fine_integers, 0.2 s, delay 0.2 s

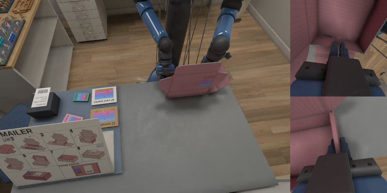R 369 -176 29, 58 -5 -82, -4 -100 3, 14. L 366 44 69, 1 0 -100, -100 0 -1, 9. Base. Camera 848 -334 761, -50 4 -86, 13 99 -2
36855,-17630,2949,29524,-403,9363,1441,36611,4428,6918,-22154,22178,-32,871,0,0,0

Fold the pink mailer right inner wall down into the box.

37057,-18008,3067,29389,-477,9292,977,36570,4499,6399,-22180,22198,51,1025,-2,-9,-2
